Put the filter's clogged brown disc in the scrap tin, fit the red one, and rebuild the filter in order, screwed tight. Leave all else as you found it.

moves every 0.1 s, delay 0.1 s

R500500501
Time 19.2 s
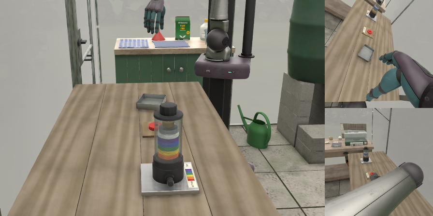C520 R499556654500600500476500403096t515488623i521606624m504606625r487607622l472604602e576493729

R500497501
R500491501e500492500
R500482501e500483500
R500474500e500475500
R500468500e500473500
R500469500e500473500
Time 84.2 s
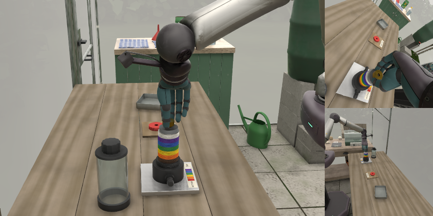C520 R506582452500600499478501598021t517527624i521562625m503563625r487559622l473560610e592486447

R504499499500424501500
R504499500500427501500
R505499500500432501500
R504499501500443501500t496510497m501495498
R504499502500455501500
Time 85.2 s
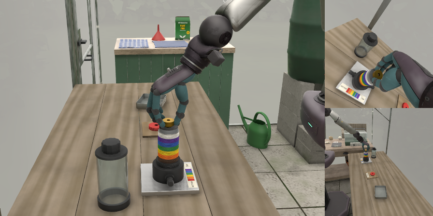C520 R507582451500600501403501475020t516528624i521563625m504565626r487557622l473559610e597474486

R502499503499468500500t496509498m501492497e482510551
R502499503499468500500
R502500503499461500500
R502499503499448499500
R502499504499435500500e457549569
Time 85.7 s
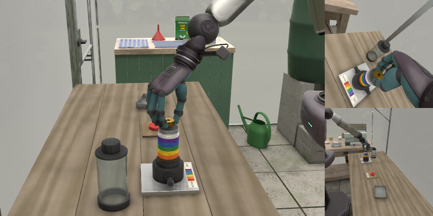C520 R508582451500600501428501431020t514528624i521562625m504564626r487557622l473559610e588481509

R501498505499427500500
R501498505499425500500t499510497i500495499
R500498505499424500500
R499499504499424499500
R499499504499424499500
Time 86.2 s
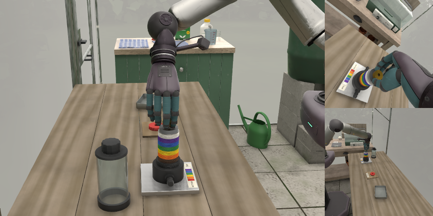C520 R508582452499600501525501403021t514527624i522562625m505564626r487557622l473559610e566504522

R499499503500424499500
R499499503500424500500
R499499502501436499500
R499498501501459499500
R500498501
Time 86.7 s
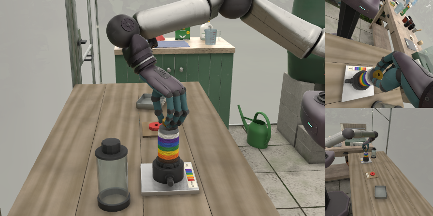C520 R508582453500600500597500474021t515527624i522562625m505564626r487557622l473559610e551518505

hold
hold
hold
R501499501500502500500t499506499i499497499m500496498
R501499501500508500500t500501500i500499500m500499500
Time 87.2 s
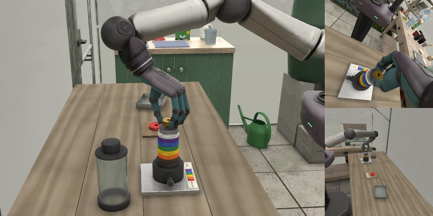C520 R507582453500600501598500482021t515527624i522562625m505565626r487557622l473559610e550518504

R501499501500528501500t500498500i500502500m500502500r500502500l500502500
R502499500500550501500t500496500i500504500m500504500r500505500l500505500
R502499500500566501500t500492500i500511500m500509500r500510500l500512500
R502499500499573500500t500494500i499511499m500508499r500511500
R502498500499575500500t500497500i499507499m500505499r500511500l500510500
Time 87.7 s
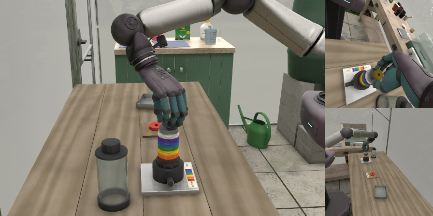C520 R507582453500600501565501424037t515520624i522573625m504573626r487567622l473569610e559510517

R502498500499575500500i499501500m500500499l500506500
R502499500499575500500
R502500499499575501500
R502501499499575501500t500501500
R501500500500572501500
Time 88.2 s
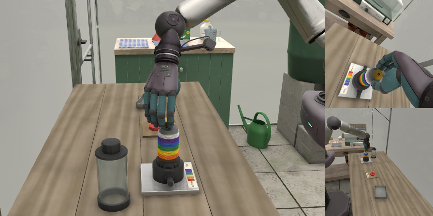C520 R508582452501600501452501412038t515520624i521574625m504574625r487574622l473575610e582488518

R501499501500560501500
R500498501500547502500
R500498501500537502500e523481447
R500498500500533501500
R500498500500532501500e518491450
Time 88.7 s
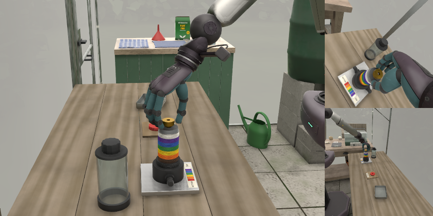C520 R507582452501600500408501461038t515521624i521574625m504574625r487574622l473575610e594475493

R501497500500531501500
R501497500500531501500e515497454
R501498500500531500500
R500498501500531500500e509502462
R500499501500537500500
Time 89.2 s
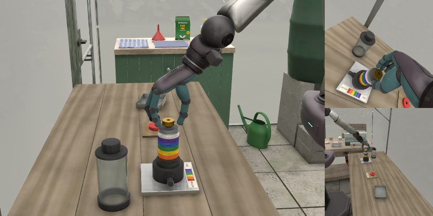C520 R507582452501600500400501501038t515521624i521574625m504574625r487574622l473575610e600474474

R500499502500548501500
R499499501501559501500
R499498501501567501500
R499499501501572500500e477529452
R501499502500574500500
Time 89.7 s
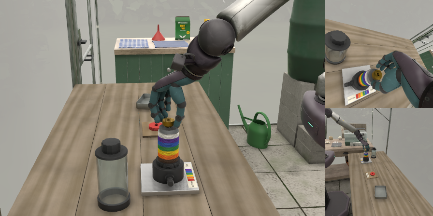C520 R506581452500600500434500575038t515521624i521574625m504574625r487574622l473575610e598481453

R502500502500575500500
R502501502500575499500
R503502501499575499500t500505500i500495500m500496500r500495500l500497500
R503502501499574499500
R503501501499568499500i500495500m500496500r500495500l500497500
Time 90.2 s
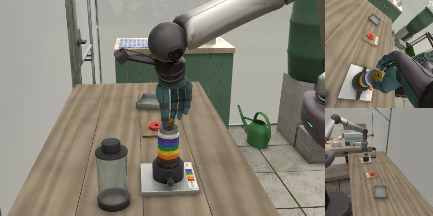C520 R506581453498600501538500593031t515524624i521570625m504571625r487570622l473573610e581498441

R502500501499549498500t500504500i500495500m500496500r500495500l500496500
R502500501498528498500t500499500i500495500m500496500r500495500
Ri500495500m500496500r500495500l500495500
Ri500495500m500496500r500495500l500495500
R502501501499500500500i500499500m500496500r500495500l500494499
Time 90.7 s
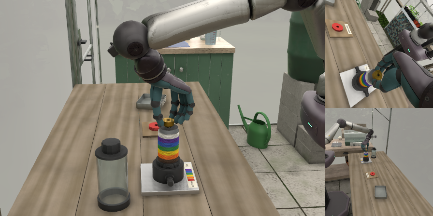C520 R507581453500600501574500567025t515524624i521564626m504565625r487562622l472567610e572505443

R501501500500491500500m500496500r500495500l500494499
R500500500500469500500t501504500i500497499m499500500r500497500l500495500
R500499499500446500500t501508499i500494499m500500499
R501499499499431500500t501512498i500492498m500498499
R501499499500425500500t500511497m500496498
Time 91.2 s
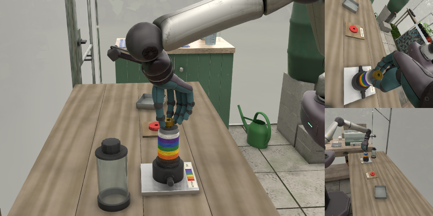C520 R507582453500600500533500594023t516526624i521563626m504564625r487558622l472560609e581497442

R501499499500424500500t500512497i500490497m500495498r500498500l500498500
R502499499500424500500t499512497m500495499
R503499499500424500500
R504499499500425501500
R504499500500427501500
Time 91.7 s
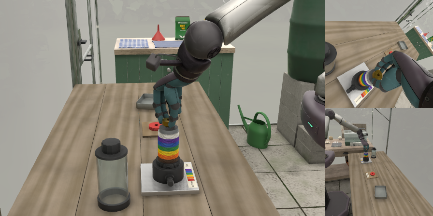C520 R506582452501600500430501571021t516526624i522562626m504563625r487556622l472558609e599480454

R505499500500432501500
R504499501500443500500
R504499501500455501500
R504499502500464501500
R504499502500467500500e490497543
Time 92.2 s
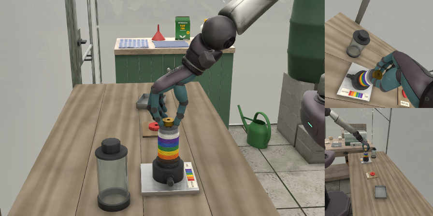C520 R507582451500600500400500498021t515527624i522563626m504564626r487556622l472558609e600474474

R503500502500468500500e487500546
R503500503499468500500e485503549
R503500503499468500500
R503499503499468500500e482510551
R503499503499468499500
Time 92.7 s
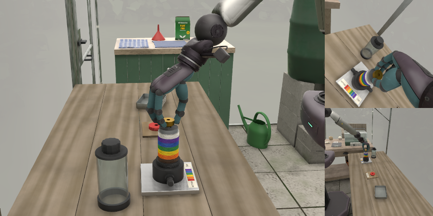C520 R507582451500600501412500453021t515527624i522563626m504564626r487556622l472558609e594475494

R503500503499461499500
R503500503499448499500
R502499503499435500500
R502498504499427500500e450556554
R501498504499425500500
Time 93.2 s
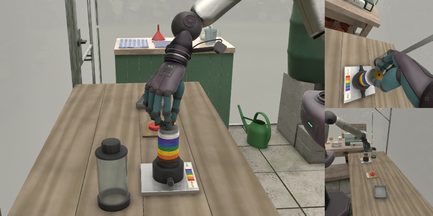C520 R508582452500600501470501405021t514527624i522562626m504564626r487556622l472558609e580489519

R501499504499424499500
R500499504499424499500
R500499504500424499500
R499499504500425499500
R499499503501425499500
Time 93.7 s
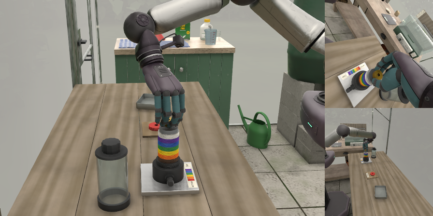C520 R508582453499600500573501431021t515527624i522562626m504564626r487556622l472558609e558511516

R499499502500436499500
R500499502501459499500
hold
hold
R500499501500499500500
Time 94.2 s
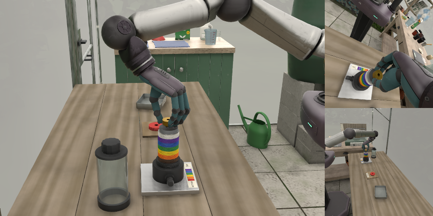C520 R508582453500600500598500482021t515527624i522562626m504564626r487556622l472558609e551517504

hold
hold
R501499501500502500500t500506499i499495499m501497499
R501499501500507500500t500501500i500499500m500499500
R501499501500528501500t500498500i500502500m500502500r500502500l500502500
R502499501500550501500t500496500i500504500m500504500r500505500l500505500
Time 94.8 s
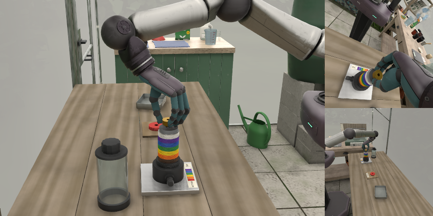C520 R507582453500600501596500473024t514525624i522564626m504565626r487556622l472559609e551517505

R502499501500567501500t500492499i500511499m500510499r500514500l499511500
R503498500499573500500t500495500i499511499m500509499l500514500
R503498499499575500500i499507499m500505499r500511500l500512500
R503498499499575500500t501501500i499501500r500506500
R502499499499575500500m500499500
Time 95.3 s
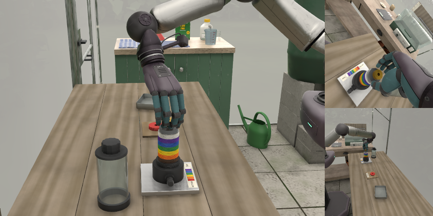C520 R508581452500600501516501401039t515520624i521574625m504574625r487573622l472575610e568501521

R501500500499575501500
R501500500499575501500i500499500
R501500500500573501500
R501499500500561501500
R500498500500547502500
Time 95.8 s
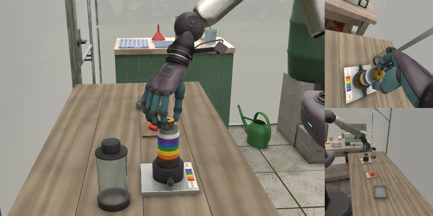C520 R508582452502600501424502435038t515520624i521573625m504574625r487574622l472576610e589479506

R500497501499537502500e523481449
R500498501500533501500e519487452
R501498501500532501500
R501498500500532501500e517494450
R501497500500532501500
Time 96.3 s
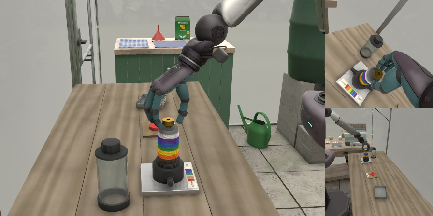C520 R508582452501600500402501479038t515520624i521573625m504574625r487574622l472576610e598474484

R500498500500532500500e512500458
R500498501500532500500
R499499501500539500500
R499499502500549501500
R499498501501560501500
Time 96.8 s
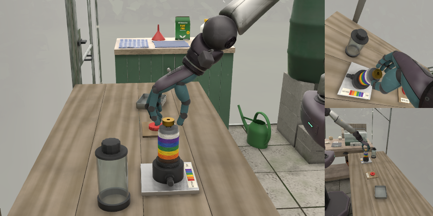C520 R507582452501600499404501527038t515520624i521573625m504574625r487574622l472576610e602475465

R500498501501567501500e487523450
R500499501501572500500
R501500502500574500500
R502501502500575500500
R503501501500575499500
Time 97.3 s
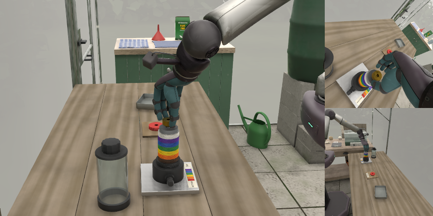C520 R506581453498600500486500599038t515520624i521573625m504574625r487574622l472576610e592487446

R503501501499575499500t500504500i500495500m500496500r500495500l501496500
R502501501499575499500
R502501501499566499500i500495500m500496500r500495500l500496500
R502501501499546498500t500503500i500495500m500496500r500495500l500496500
R503501501498525498500i500495500m500496500r500495500l500495500
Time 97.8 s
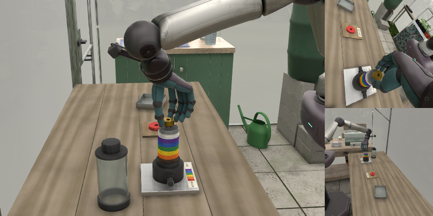C520 R506581453499600502568500574028t515524624i521567625m504569625r487567622l472571610e574503442

Rt500503500i500495500m500496500r500494500l500495500
Rt500498500i500495500m500496500r500494500l500494500
Ri500501500m500496500r500494500l500494500
R501500500500490500500m500496500r500494500l500494500
R500500500500467500500t500502500i500497499m501500500r500498500
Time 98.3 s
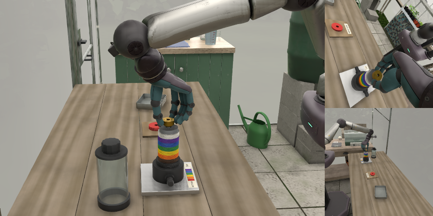C520 R507581453500600500572500569026t515523624i521565626m504563625r487558622l472561610e573504443

R500499499500445500500t500509499i500493499m500499500
R501499500500432500500t501513498i500491498m500498499
R501499499500427500500t501513497i500491497m500496498
R501499499500426500500t501514496i499489497
R501499499500426500500t500516495m501496498
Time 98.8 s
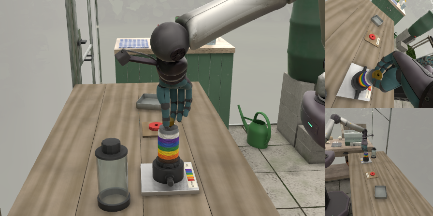C520 R507582453500600500489500599022t516526624i521563625m504563625r487558622l472559610e590490444

R502499499500426500500t500518495i499488496
R503499499500426500500
R503499499500426500500
R504499500500431501500
R504499500499443501500
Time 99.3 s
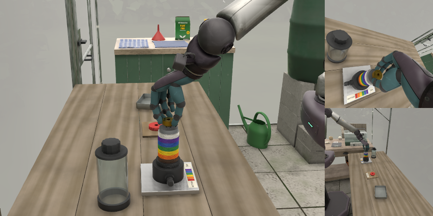C520 R507582452501600500407501538022t516527624i521564626m504564625r487558622l472559610e601476462

R504499501499455501500
R503499501499463500500
R503499501500466500500
R503499502500467500500t501515495i499485495m500494498e487500547
R503499502499467500500
